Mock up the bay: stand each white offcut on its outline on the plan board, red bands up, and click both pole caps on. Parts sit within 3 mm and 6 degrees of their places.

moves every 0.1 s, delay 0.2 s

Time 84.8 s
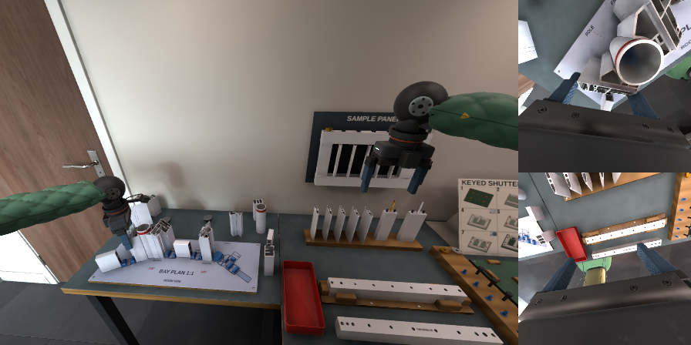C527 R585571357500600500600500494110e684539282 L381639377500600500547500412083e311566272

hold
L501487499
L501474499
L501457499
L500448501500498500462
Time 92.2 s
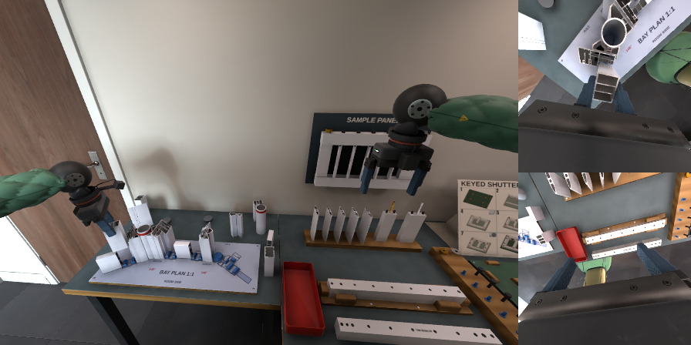C527 R585572357500600500600500494110e684539282 L378621369514599508548500412032e308563255

L501532498
L501526499
L501519499
L501513499
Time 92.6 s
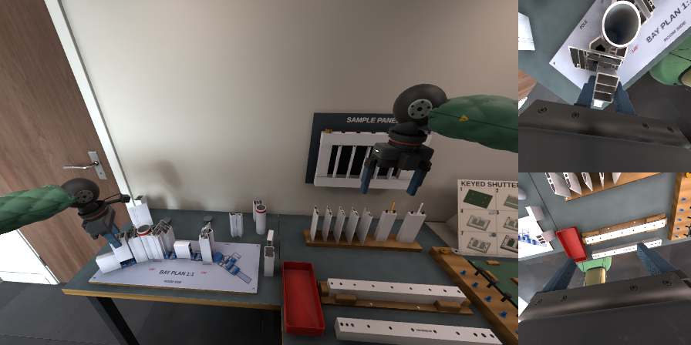C527 R585572357500600500600500494110e684539282 L378636369514599508548500412032e308565256

L501505499
hold
hold
L500499499500500500510
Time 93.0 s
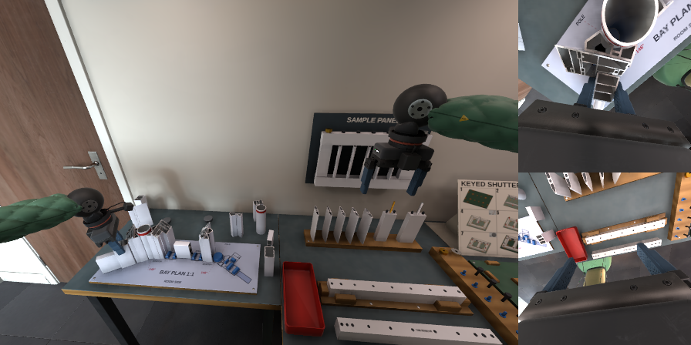C527 R585572357500600500600500494110e684539282 L378642369514599508548500412032e308565257

L500499499500500500509
hold
L501498499
hold
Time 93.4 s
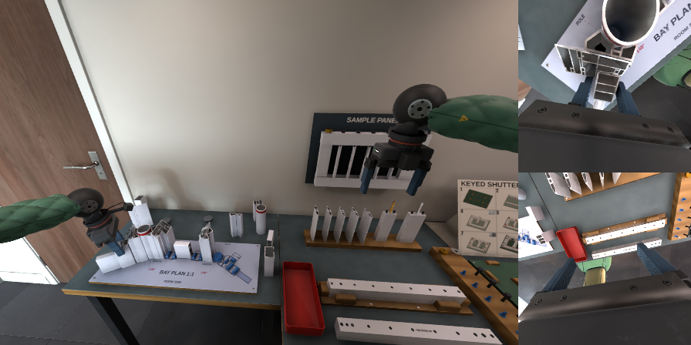C527 R585572357500600500600500494110e684539282 L378642369514599508548500412041e308565257

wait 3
L501486499
L501473499
L500461500500499500500
L500457503500496500505
L496463515500486500500
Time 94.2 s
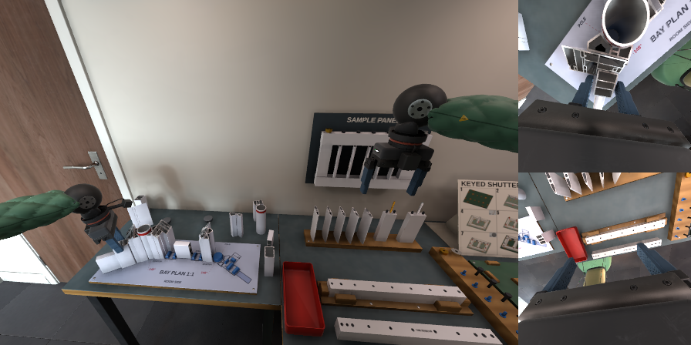C527 R585572357500600500600500494110e684539282 L378635369514599508548500412041e308564255

Re498501504 L491471528500475501500e504498523
L488482537500469500500e506498530
L484485544500464500500
L484491546500466500500
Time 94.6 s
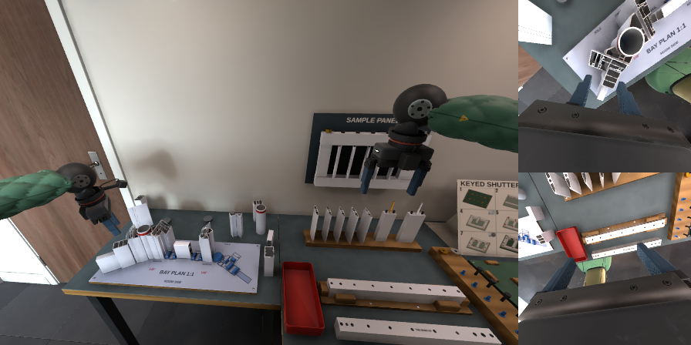C527 R585572357500600500600500494110e684539282 L376622375512599510563500422046e308564259

L484497546500469501500
L483499548500472501500
L483502550501475500500
L482507551501479500500e517502545
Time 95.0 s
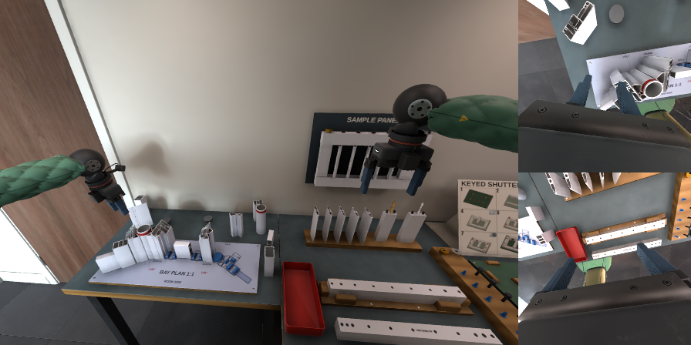C527 R585572357500600500600500494110e684539282 L369618395506599514593500463046e312563272

L481510554501482501500e520502547
L481514555501487501500e523505549
L482518554500491501500e526507550
L484521548e526508546
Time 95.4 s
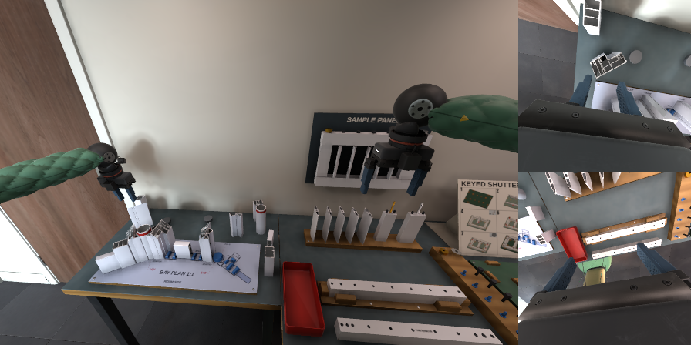C527 R585572357500600500600500494110e684539282 L360621417501599515600500495046e318564289

L487521538
L491516526
L495510514501502500500
L498504505
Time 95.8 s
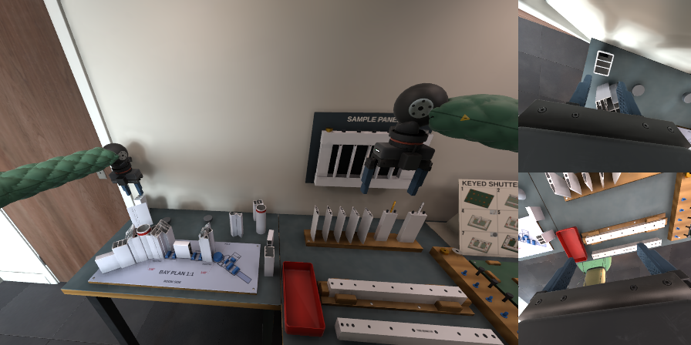C527 R585572357500600500600500494110e684539281 L353630438500599514600500503046e327566306

hold
hold
L501499499
hold
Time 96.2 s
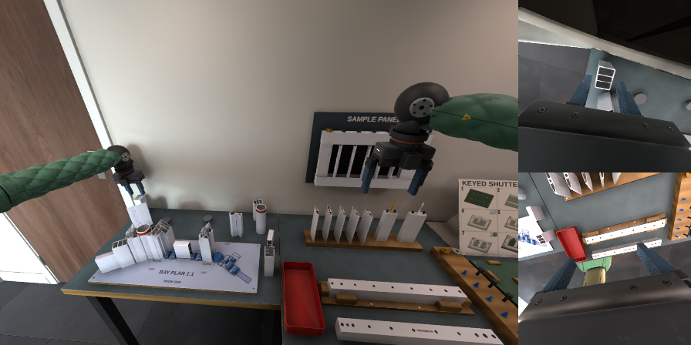C527 R585572356500600500600500494110e684539281 L351633442500599515600500501046e329568309

hold
L500512499
L500524499
L500525499
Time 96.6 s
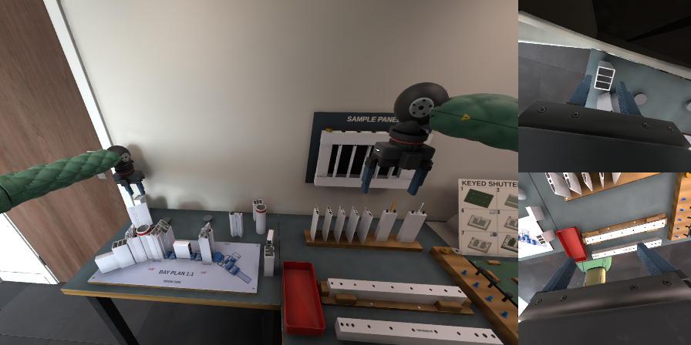C527 R585572357500600500600500494110e684539281 L351633442500599515600500501046e329568309

L501517500
L501508499
hold
hold
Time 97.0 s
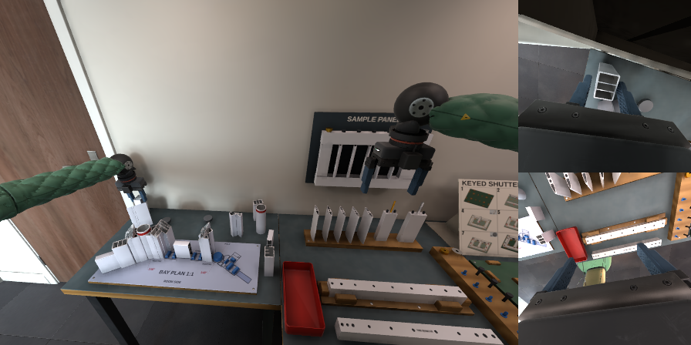C527 R585572357500600500600500494110e684539281 L351643442500599515600500501046e330572310

L501497499501500500481
L501498499
hold
hold
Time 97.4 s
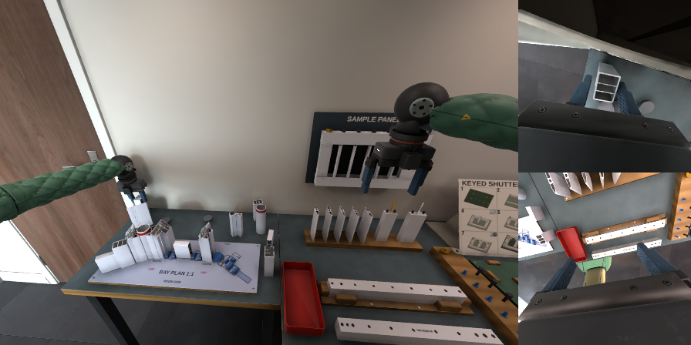C527 R585572356500600500600500494110e684539281 L351644442500599516600500501040e329572309

hold
L501498499500500500492
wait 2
L501485499e505496508
L502471498500501500500e503491505
L504455497500503500500e502487504
L506447494500506501500e501485503
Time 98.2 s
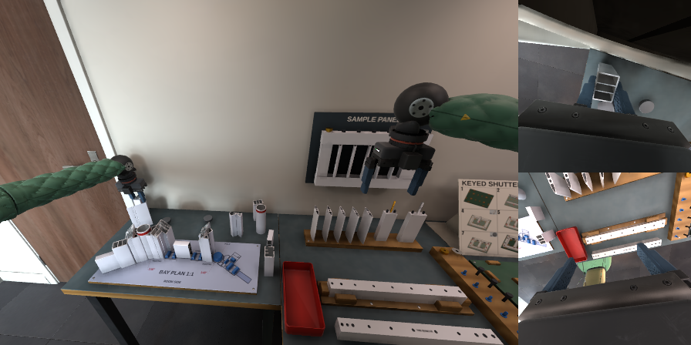C527 R585572356500600500600500494110e684539281 L351643442500599516600500501032e329571309

L512441491500512500500
L518448486500519500500
L523456482500525500500
L528465478499530500500
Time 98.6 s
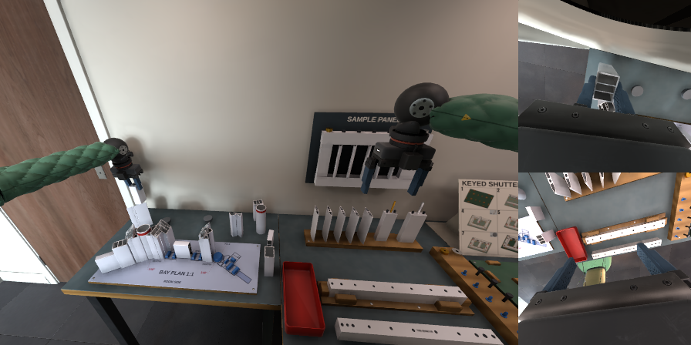C527 R585572356500600500600500494110e684539281 L354622440501599516600500491032e327564307

L532474476499532500500
L535481474500533500500e499496498
L536486472500533500500e499495498
L537490470500532500500
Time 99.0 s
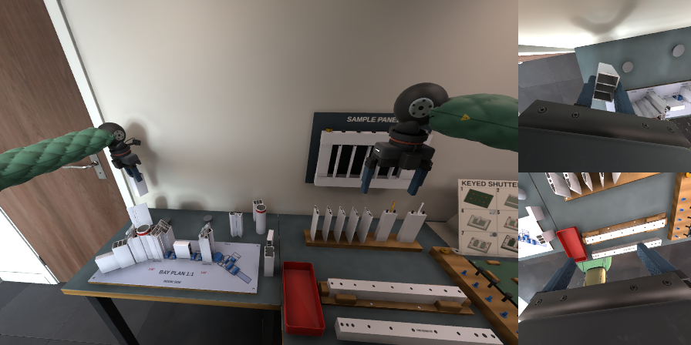C527 R585572357500600500600500494110e684539281 L365607432507599514587501451032e325561303

L539493469499531500500
L540496469499529499500
L542498467500528499500
L543500466500526500500
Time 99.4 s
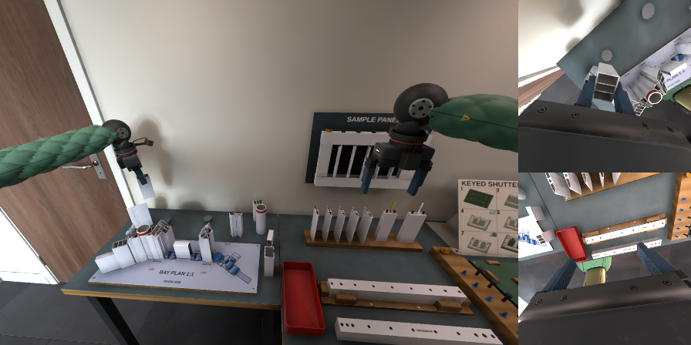C527 R585572357500600500600500494110e684539281 L381603420512599509555501416032e323560300

L544500465499524500500e503499505
L545501464499521500500
L546503463500518500500
L548505462500515500500
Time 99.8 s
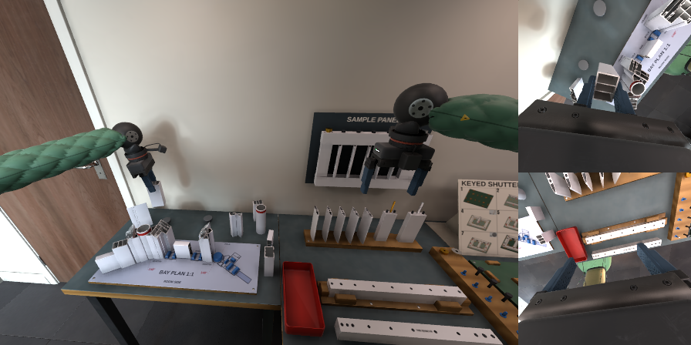C527 R585572357500600500600500494110e684539281 L402603404515599502514500401032e322560299

L548505462499511499500
L548506462499508499500e509502514
L547506463e509501515
L542505467500500500500e510501516
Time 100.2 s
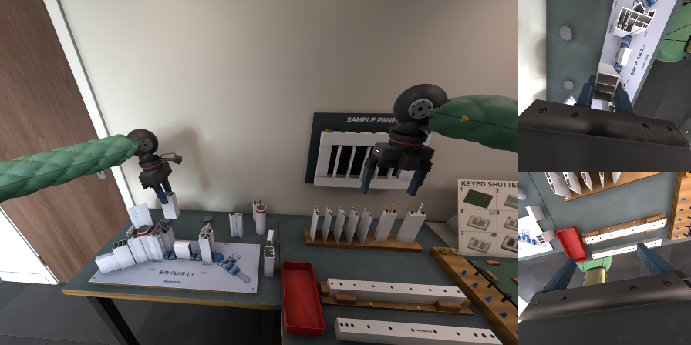C527 R585573357500600500600500494110e684539281 L419605391515599500495500400032e323562300

L533505474500498500500e509503515
L523503482500498499500e507503511
L511501491e505501507
L503499496500499500500
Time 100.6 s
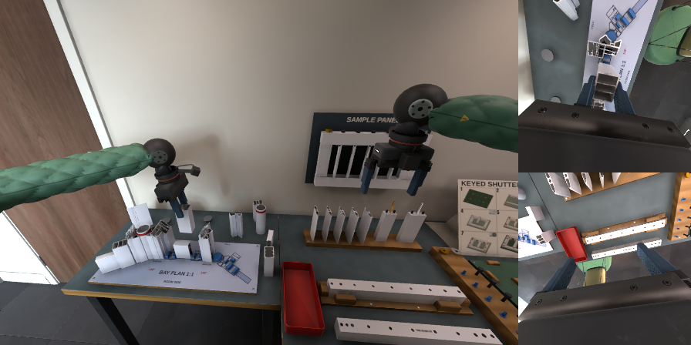C527 R585573357500600500600500494110e684539281 L437608377515599499493500400032e326562305

hold
hold
hold
hold
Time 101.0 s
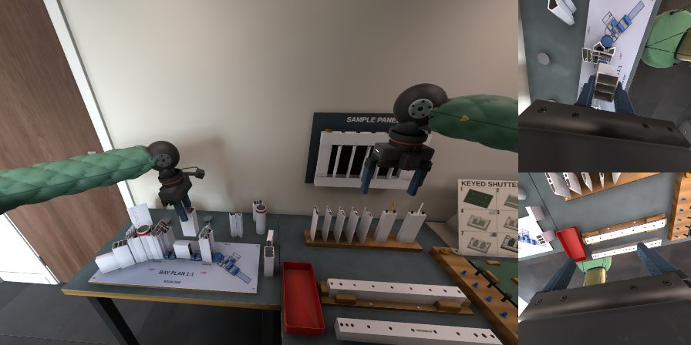C527 R585573357500600500600500494110e684539281 L440609375515599499494500400032e326561306

L499499500
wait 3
L500508499
L500518499
L500523499
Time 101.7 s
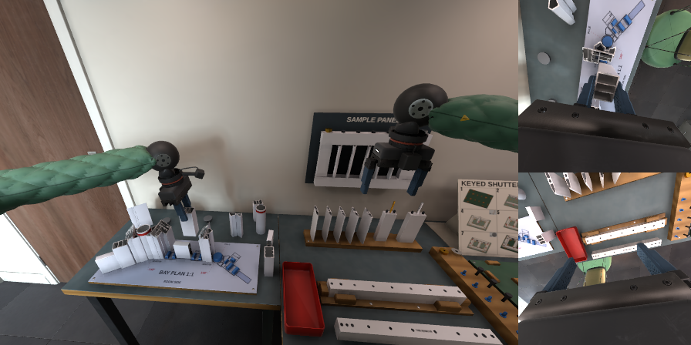C527 R585573357500600500600500494110e684539281 L440609375515599499494500400032e326562306

L500523499
L501524500
L502524501
L502529500
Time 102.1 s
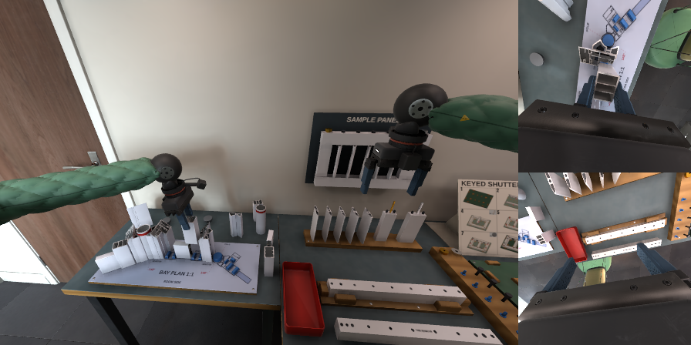C527 R585573357500600500600500494110e684539281 L440620375515599499494500400032e326565306

L500533499e503511504
L499532499e502510503
L499526499e502510503
L500519499e504508505
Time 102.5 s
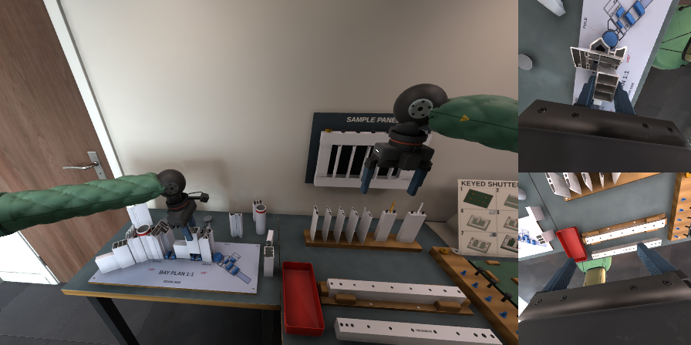C527 R585573357500600500600500494110e684539281 L440635376515599499494500400032e327570306

L500513499
L500507499
hold
hold
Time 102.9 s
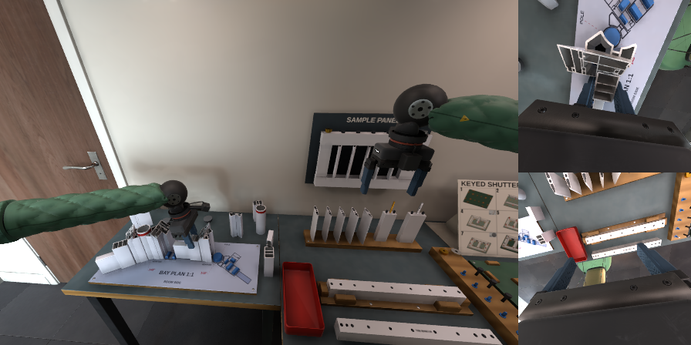C527 R585573357500600500600500494110e684539281 L440642376515599499494500400032e327573306

L499499499500500500510
L499499499500500500509
hold
L500499499
hold
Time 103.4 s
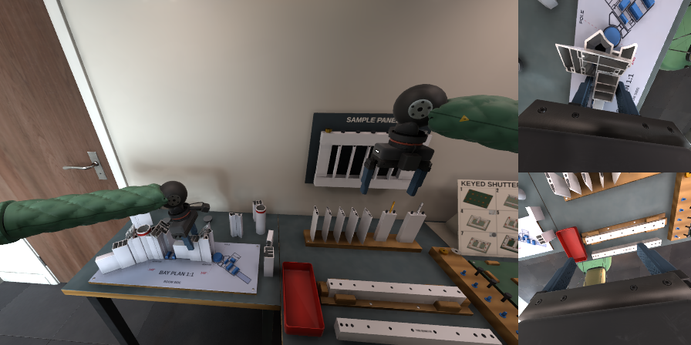C527 R585573357500600500600500494110e684539281 L440642375516599499494500400042e327573306

hold
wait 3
L500486499
L500471500
L502458500
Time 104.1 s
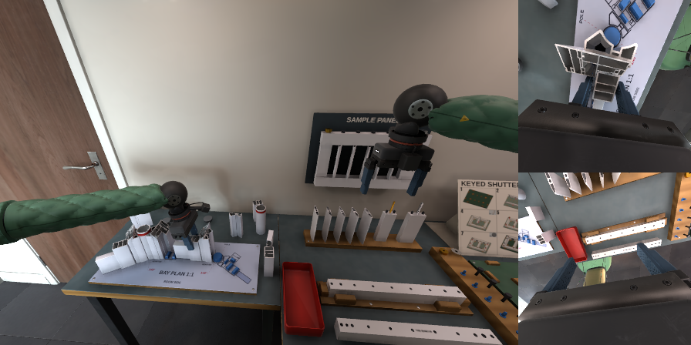C527 R585573357500600500600500494110e684539281 L440642375515599499494500400041e327573306

L507453503500500501516e508485513
L522460513500500503500e523486533
L539473523500500506500e537491551
L550487530500500507500e550495561
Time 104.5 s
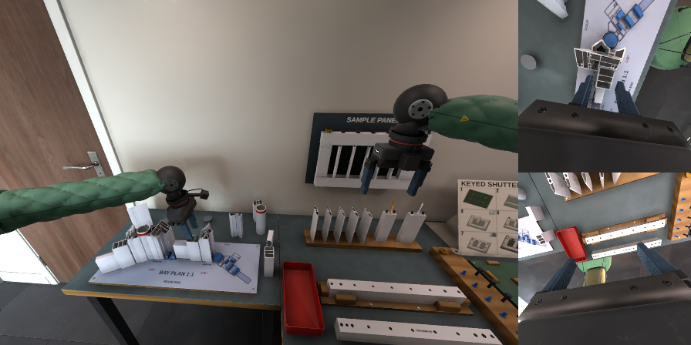C527 R585573357500600500600500494110e684539282 L442624377515599500494501400056e330566312

Re498501504 L555496532501500507500e556497560
L555501532501500506500e557499555
L554503531501500504500e559500550
L555504532501500503500
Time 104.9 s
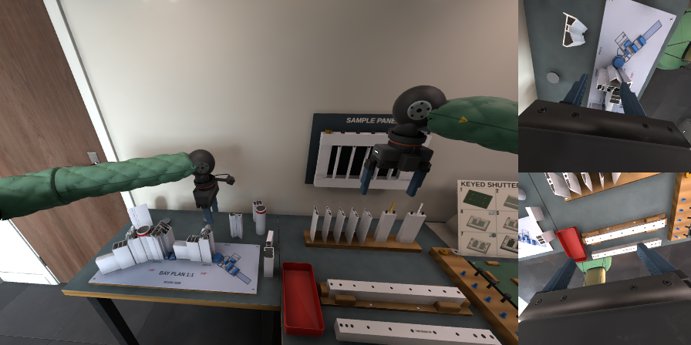C527 R585573357500600500600500494110e684539281 L463620390504600500494500400057e351564335

L554506532501500502500
L552507530
L546508527e553505528
L534506521501500500500e542505520
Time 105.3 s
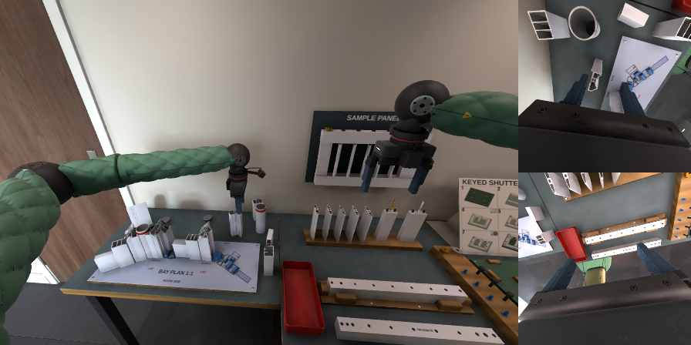C527 R585571356500600500600500494110e683539281 L484621403500600500494500400057e370563349

L522503514e529504513
L509502506e517507507
Le507506503
L499497499
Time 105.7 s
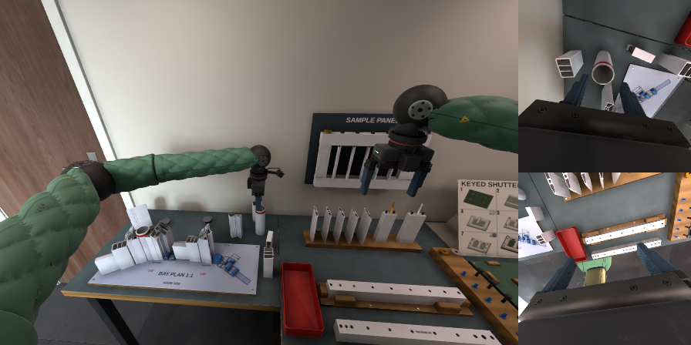C527 R584573356500600500600500494110e683539281 L501625413499600500494500400057e387565358

hold
hold
hold
L498499499
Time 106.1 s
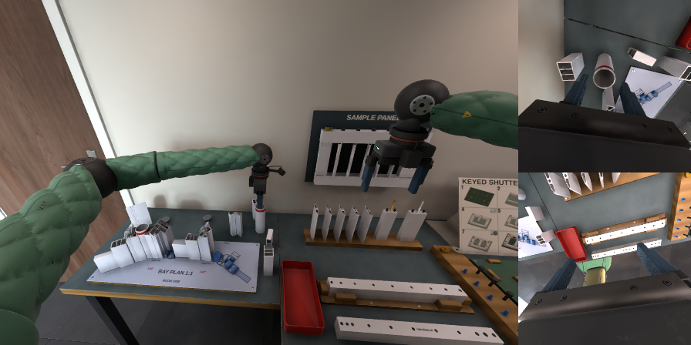C527 R585571356500600500600500494110e683538281 L501624413500600500494500400057e387564358

hold
hold
hold
hold
